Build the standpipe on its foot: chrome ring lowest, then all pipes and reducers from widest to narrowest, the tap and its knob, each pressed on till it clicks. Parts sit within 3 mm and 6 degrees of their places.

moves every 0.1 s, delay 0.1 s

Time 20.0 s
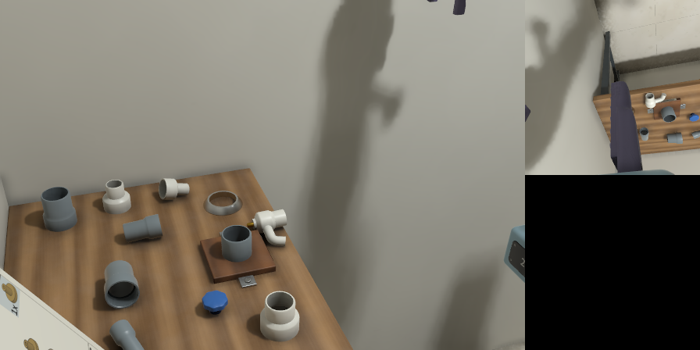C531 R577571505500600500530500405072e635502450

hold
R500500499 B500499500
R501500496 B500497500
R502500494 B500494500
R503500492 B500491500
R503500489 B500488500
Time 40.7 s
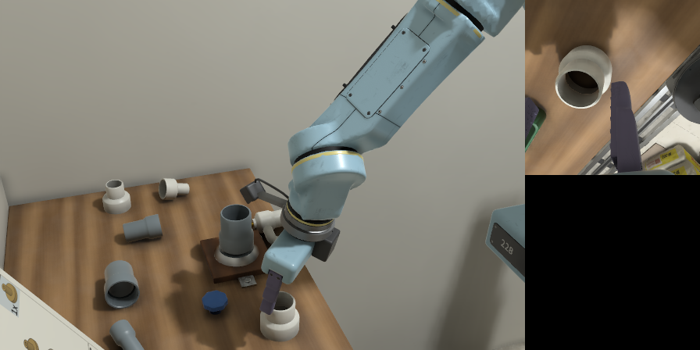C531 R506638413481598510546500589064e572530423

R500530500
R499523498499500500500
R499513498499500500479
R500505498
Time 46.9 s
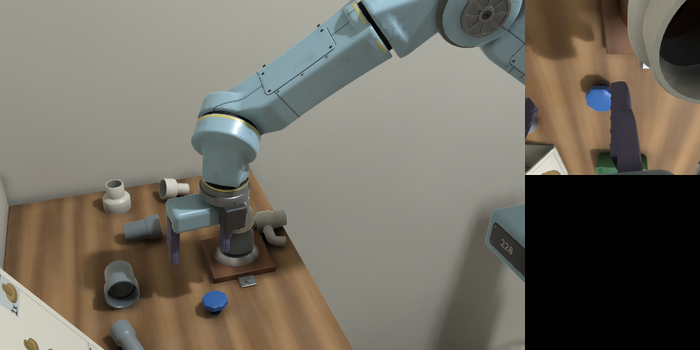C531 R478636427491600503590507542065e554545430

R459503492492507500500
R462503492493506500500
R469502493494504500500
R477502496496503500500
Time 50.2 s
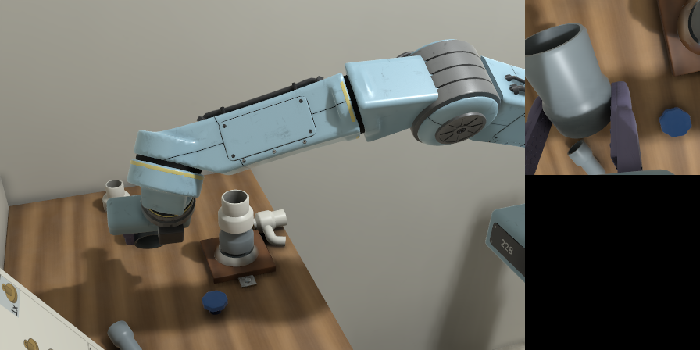C531 R463629428486585550598504522047e549567413

R515486509519503501500
R516487509519503502500
R516487509519503502500
R516488510519503502500
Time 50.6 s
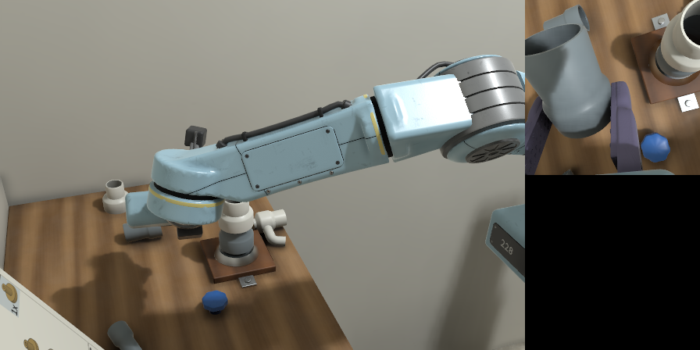C531 R470623432486568572598501517047e555567403

R517490510519503502500
R517491510518503501500
R517492511518503501500
R518494511519503502500
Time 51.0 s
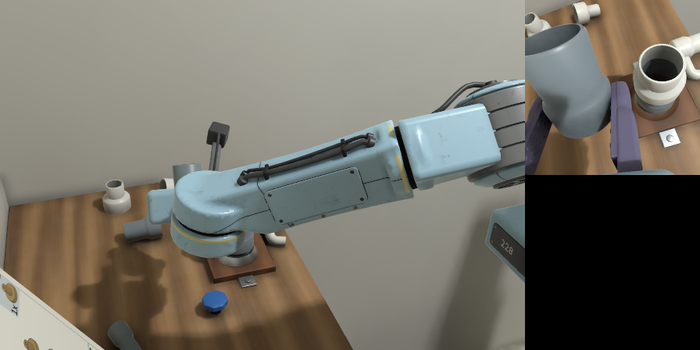C531 R477618437489545588599499513047e561570394

R519496511519503502500
R519497512519503502500
R520500514518504502500
R520502513517504501500
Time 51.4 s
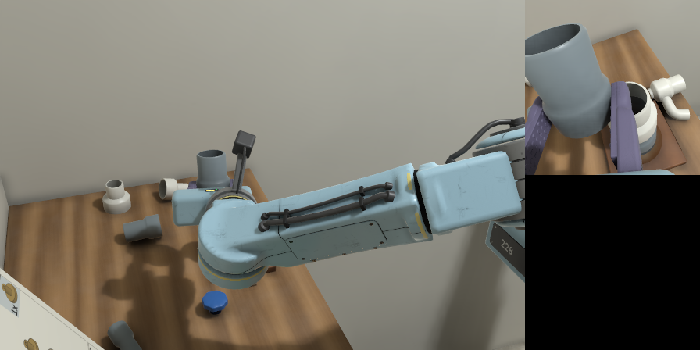C531 R486616442492518598600500508047e566577385

R516503510514502501500
R512503507510501501500
R506502504
R501501502501501500500
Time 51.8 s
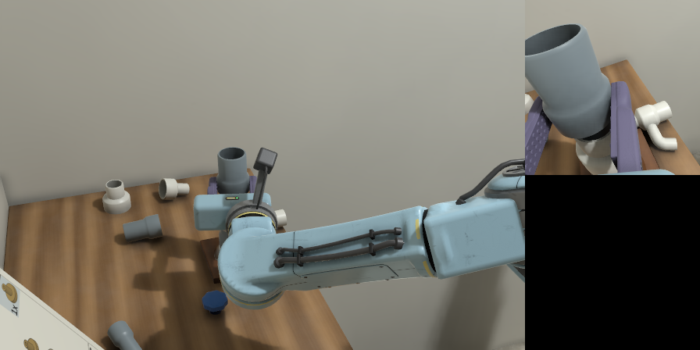C531 R492617446495500600600500505047e569585380

R500500500
hold
hold
hold
R500504500501500501500
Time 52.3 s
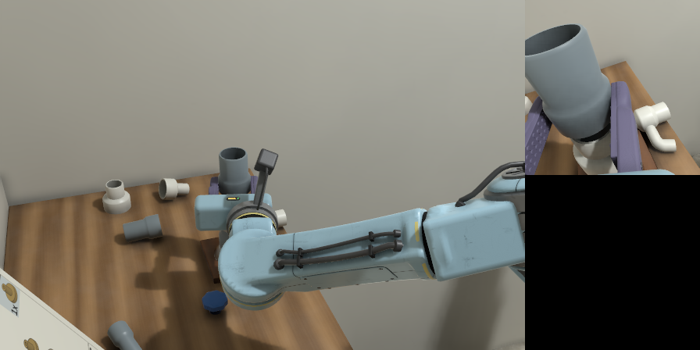C531 R492617446496500600600500504047e568586380

R501509499501500502500
R501512499501500501500
R500512500
R500513500
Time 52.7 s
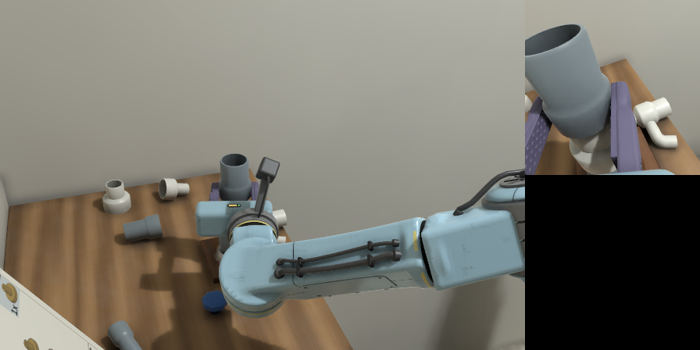C531 R492621446495499600600502505047e568589380

R500513500
R500512499499500499500
R500511499498500498500e500507499
R500509500498500498500e500506499
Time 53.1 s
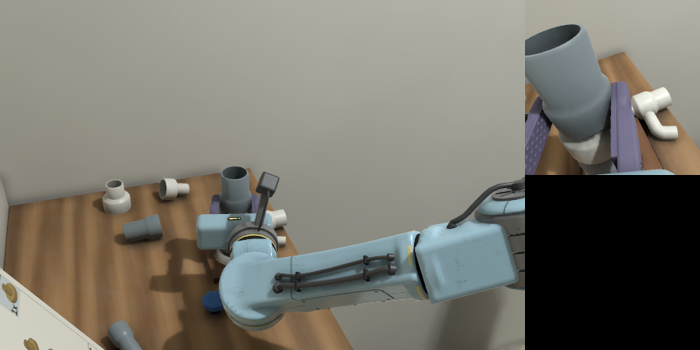C531 R492626446496499600600501504047e567592380

R500510499498500497500e500502500
Re499499501
hold
hold
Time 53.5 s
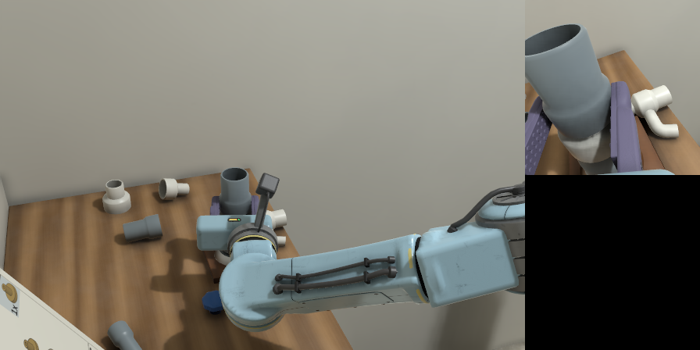C531 R492626446496499600600502504047e567593380

hold
R500504499499500498500
R500499499501500500500
R500498499
hold
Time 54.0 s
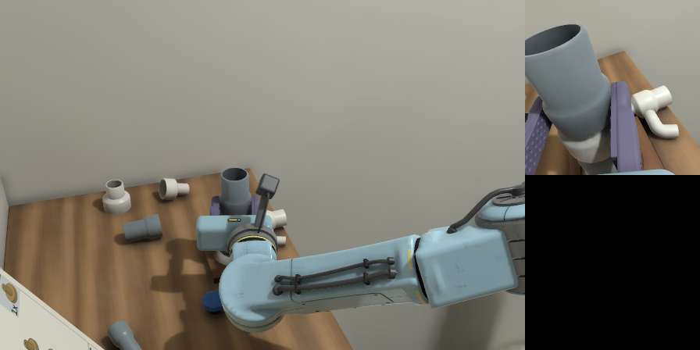C531 R492626446496499600600502504047e567593380

R500498499500500501500
hold
R500498499501500501512
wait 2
R500500500
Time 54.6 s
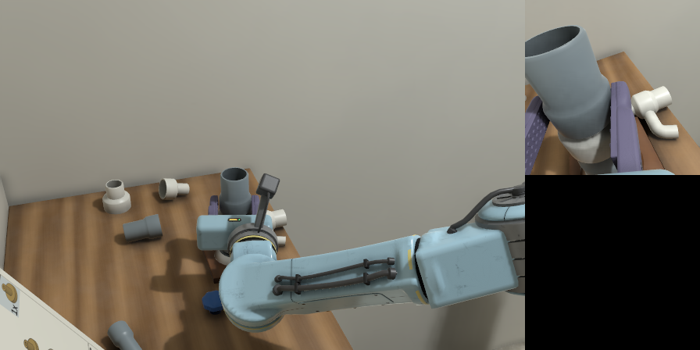C531 R492626446496498600600502504055e568593379

hold
hold
R503496490496501503500
R506491480493503506500
R504486475490505509500
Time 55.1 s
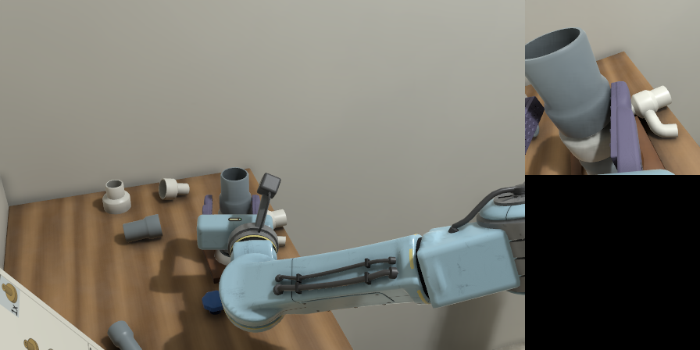C531 R493625445496500600600504504059e568592379

R498487476488506511500
R494489482487506512500
R491492489486506512500
R487495496486507512500
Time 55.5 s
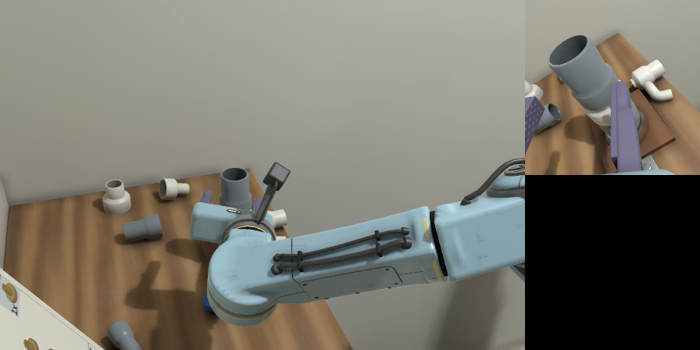C531 R493619434503517598598520494059e568584380

R485496500486507512500
R484499504487506512500
R482499507487506513500
R481501510486506512500
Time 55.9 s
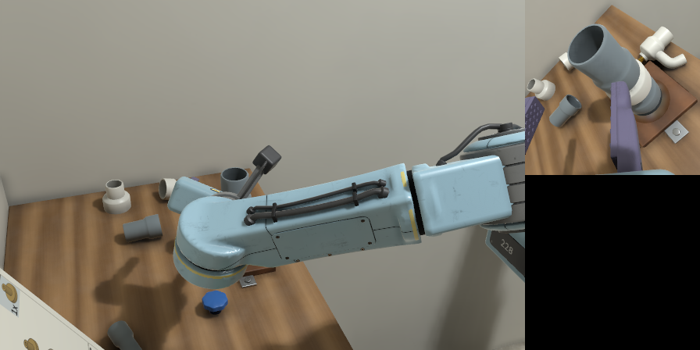C531 R486618434507538592592534479059e562579388

R480502512486506512500
R479502513486506512500
R479502514486506512500
R479502514487506512500
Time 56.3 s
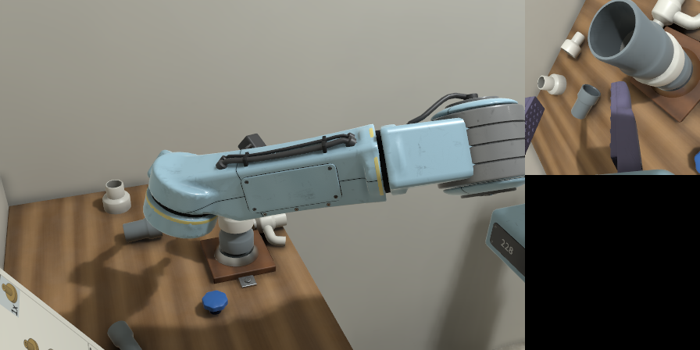C531 R478618438507558581581544462059e555575399

R479502513487506513500
R478502513486506513500
R479502513486506513500
R479503513487506512500
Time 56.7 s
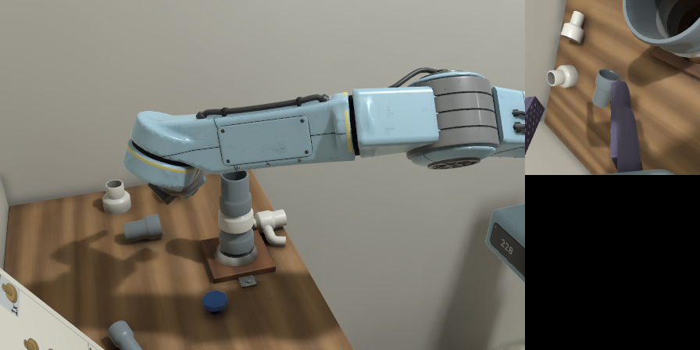C531 R468619444502574568568549445059e549573410

R480504512487506512500e492498521
R481504513486506513500e493495519
R482505514486506513500e495494518
R482506514486505512500
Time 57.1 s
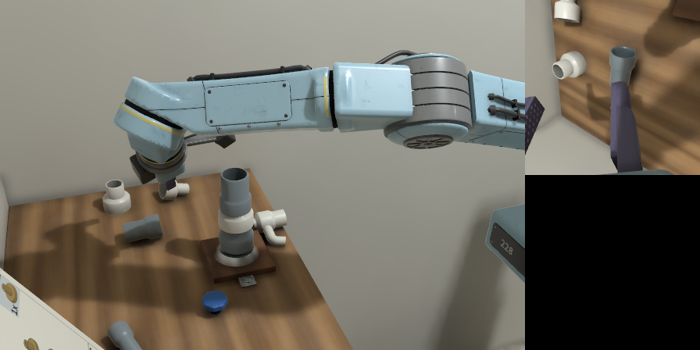C531 R460621450493585552553547430059e545571419

R483509514487505512500
R484509515487506513500
R485510515486506513500
R485511515486506513500
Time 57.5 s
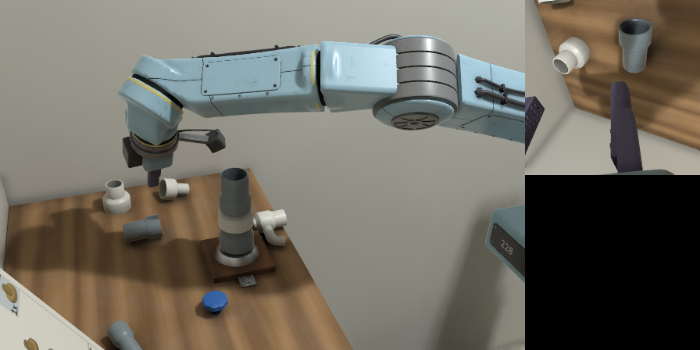C531 R452624456480592535538540417059e543569427

R487512515486506512500
R488513515486506512500
R488513516487506513500
R488514516487506513500
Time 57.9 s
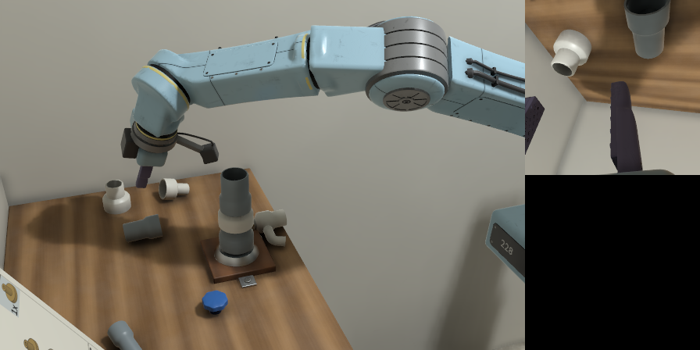C531 R446629463465592518523527406059e542566435

R489515516486506512500
R489515517486506512500
R490513516487506512500
R492510512490504510500
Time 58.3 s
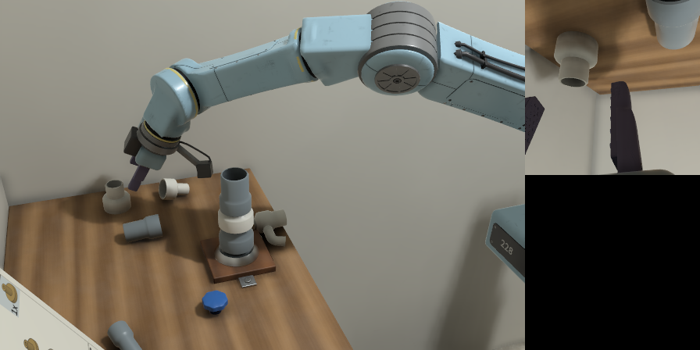C531 R441635470450586504510510401059e541565446

R495507508494503506500
R497504503497501503500
hold
hold
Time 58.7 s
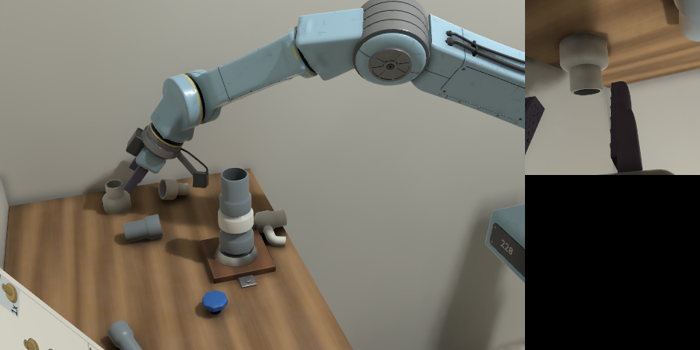C531 R438638473441581497505500400059e540565453

hold
R495509500
R488518500499500499500
R482525500
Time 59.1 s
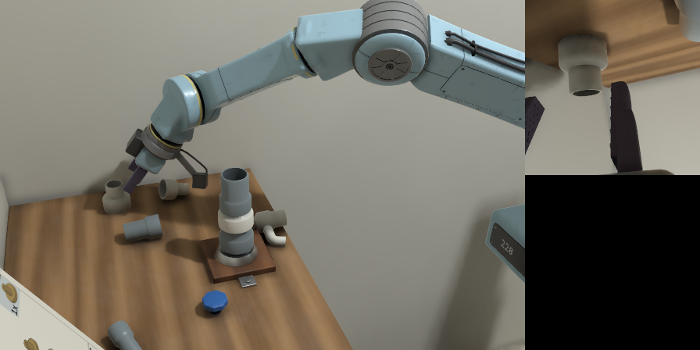C531 R437640473441581497505500400059e539566453

R481525501499501499500
R487519501
R493511502499500500479
R497503502
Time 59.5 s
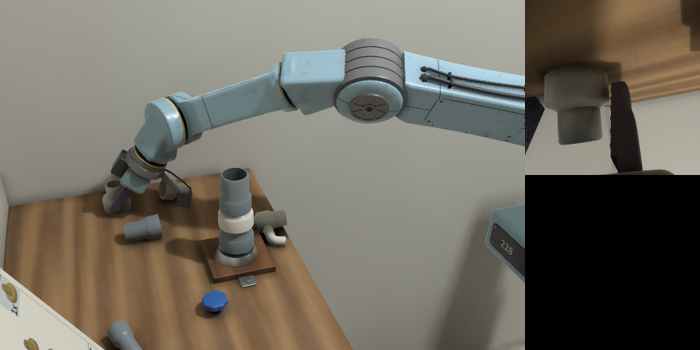C531 R430650474443582496504499400059e535582456

hold
hold
hold
hold
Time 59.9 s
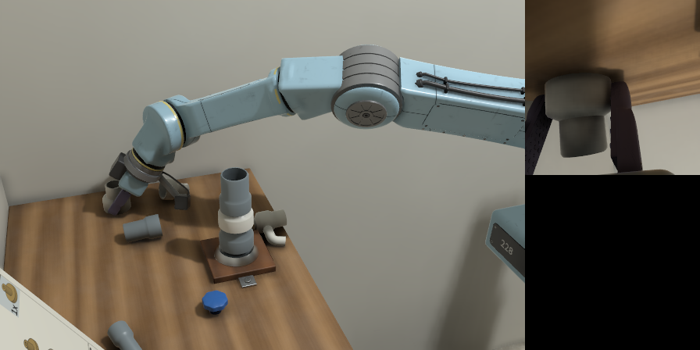C531 R430651474443582496505498400048e534584457

hold
R501489499501499500500
R505477497501497500500
R515468491500495500500
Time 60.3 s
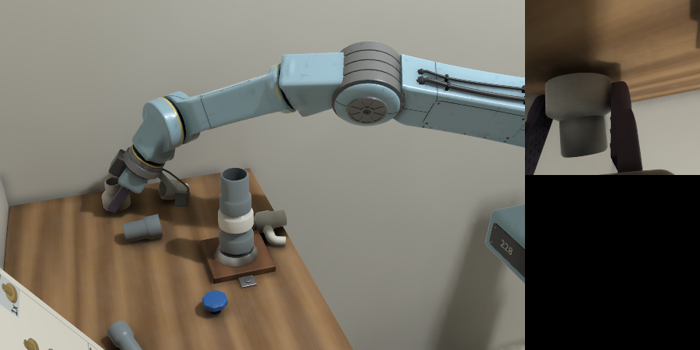C531 R430647474442582495506499400047e534582457

R524466485500493500500e517448490
R531466481500491500500e522445490
R534469479500490500500
R536472479500491500500
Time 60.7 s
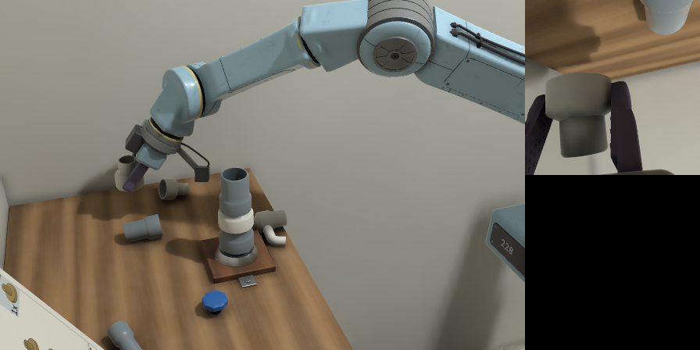C531 R441633467443581489517499401047e541562453

R536473479500491500500
R536473478500490500500
R536473479500490499500
R535473479500491499500
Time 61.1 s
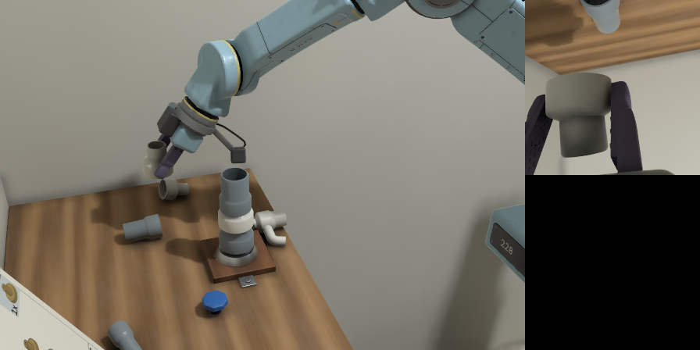C531 R457621458444581481531499405047e553541453

R536473478500491500500
R537475478501490500500
R538478477500490500500
R539484475500491500500
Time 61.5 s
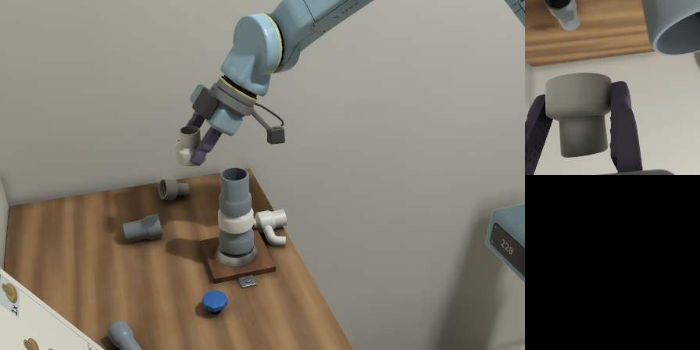C531 R472610448447581474544500410047e567527453

R539491476500492500500
R530499481500493500500e519487497
R519504488500496499500e510494498
R509505494500498499500e503498500
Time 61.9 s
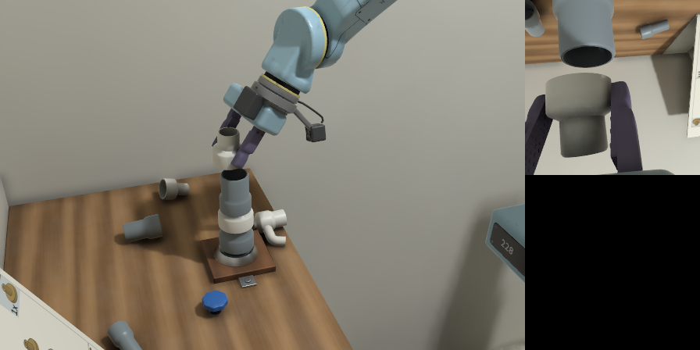C531 R487607439450581469553500415047e579518453

hold
hold
hold
R500504500500500499500
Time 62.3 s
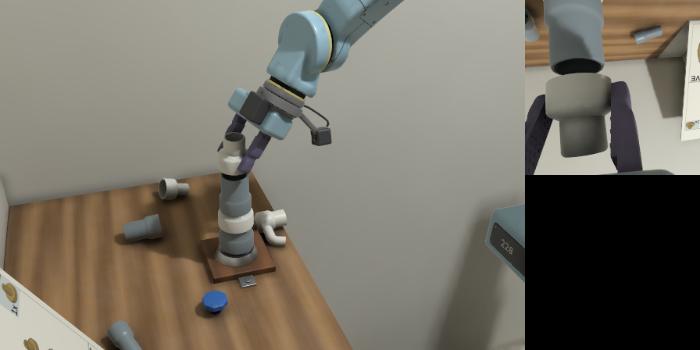C531 R489608438451581468554500416047e580518453

R500508500500500498500
R499511500
R500512500
R500513500
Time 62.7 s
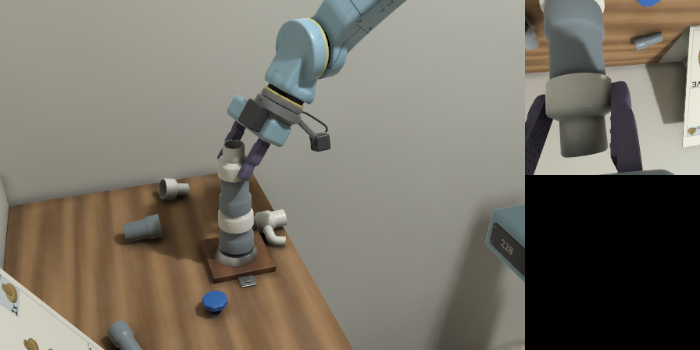C531 R489611438452582468554499416047e578519453

R500513500
R499512499499500499500
R498512499
R498511498499500498500
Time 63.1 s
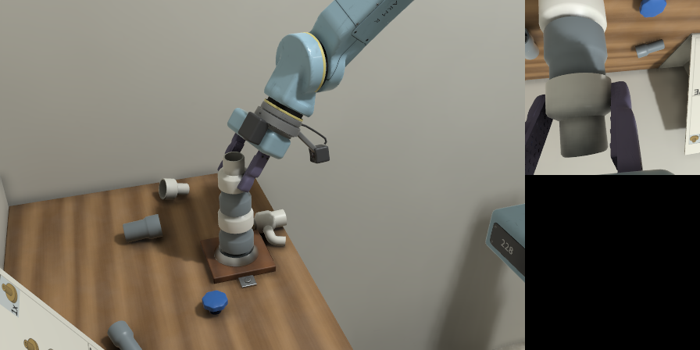C531 R488615438452582468554499416047e575521454

R498513498
hold
hold
R499505499499500499500
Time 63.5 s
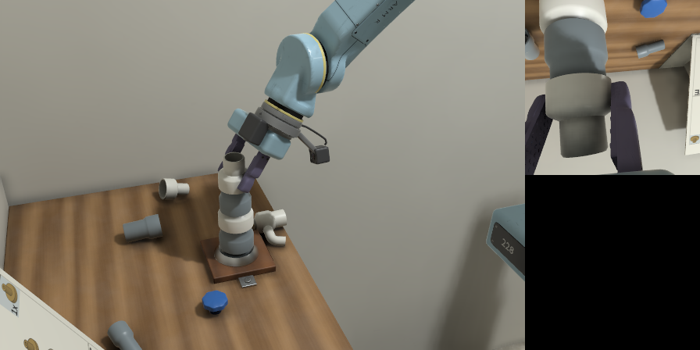C531 R488616438452582468554499416047e575521454

R500499500500500500500
R501498500
hold
hold
R500498500501500500511
